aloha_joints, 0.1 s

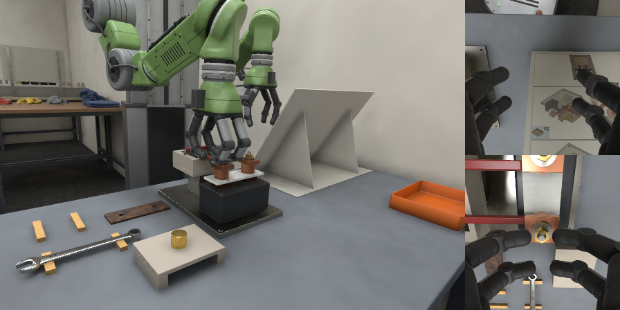R joints -21 9 16 89 119 149 125, 477 -47 123, 0 0 -100, 97 25 0, 19, tips 19 -18 130, 18 17 130, -18 15 129, -18 -15 129. L joints -6 -61 59 114 121 147 48, 259 179 169, 0 0 -100, -20 98 0, 71, tips 18 44 147, 18 -43 146, -18 -44 147, -18 44 146. Torso joints 824. Base. Camera 948 -262 271, -86 45 -25, 46 89 5
[-0.100, -1.065, 1.029, 1.995, 2.107, 2.567, 0.838, 0.57, 0.018, 0.044, 0.147, 0.018, -0.043, 0.146, -0.018, -0.044, 0.147, -0.018, 0.044, 0.146, -0.362, 0.150, 0.281, 1.549, 2.072, 2.608, 2.177, 0.15, 0.019, -0.018, 0.130, 0.018, 0.017, 0.130, -0.018, 0.015, 0.129, -0.018, -0.015, 0.129, 0.824, 0.000, 0.000, 0.000]

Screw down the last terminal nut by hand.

[-0.100, -1.064, 1.028, 1.994, 2.108, 2.567, 0.838, 0.57, 0.018, 0.044, 0.147, 0.018, -0.044, 0.146, -0.018, -0.044, 0.146, -0.018, 0.044, 0.146, -0.362, 0.150, 0.286, 1.543, 2.074, 2.606, 2.143, 0.15, 0.019, -0.017, 0.131, 0.018, 0.017, 0.131, -0.018, 0.017, 0.130, -0.018, -0.016, 0.130, 0.824, 0.000, 0.000, 0.000]
